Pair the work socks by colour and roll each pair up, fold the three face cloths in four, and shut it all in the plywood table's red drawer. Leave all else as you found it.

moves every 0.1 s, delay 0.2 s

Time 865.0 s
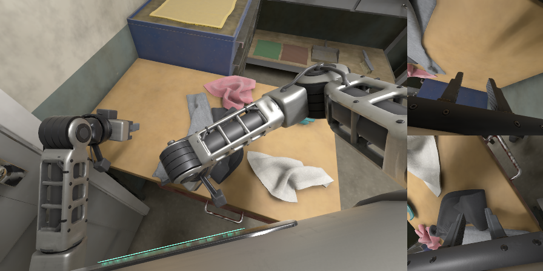C558 R507624298530590531438543435038e554561311 L443612328510577564401500515047e438601228 E488557

R496512497499500501500e491494503
R494514497e491498501
R495513497
R499513499
R503512503500500500495
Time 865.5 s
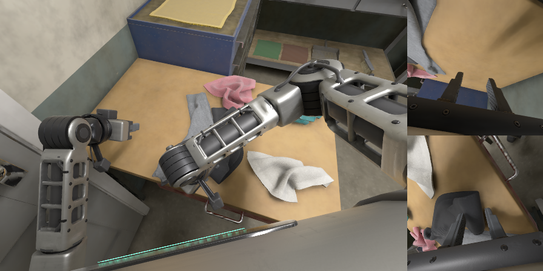C558 R505629297529591531438542434038e552560312 L443612328510577563401500515047e438601228 E488557

R503508504
R502504502500500500492
hold
R501502500500500501490
R501502501500500501490
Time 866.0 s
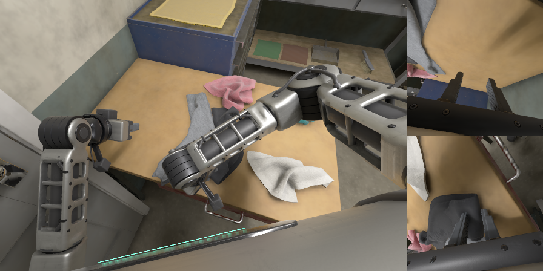C558 R506633298529591531438542434026e552562311 L443612328510577564401500515047e438601228 E488557

R501502501500500500494
R501502501
hold
R501502501499500500495
R500502501499500500495
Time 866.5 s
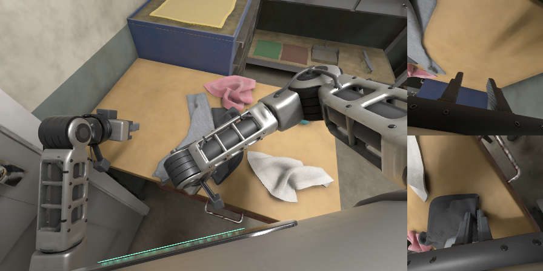C558 R506634299529591531437542434010e553562311 L443612328510577564401500515047e438601228 E488557

hold
hold
hold
R501501500500500500490
hold
hold
